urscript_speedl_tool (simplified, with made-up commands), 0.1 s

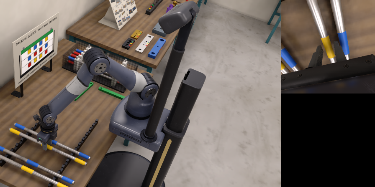R -205 1295 1019, 0 100 0, 36 0 93, 31. Base. Camera 2137, 14 64 76, 98 -21 0

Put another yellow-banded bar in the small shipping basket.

speedl(in_tool([-0.002, 0.004, 0.006, 0.00, 0.00, 0.00]), a=5)
rq_move(184)
set_base([0.000, 0.000, 0.00])
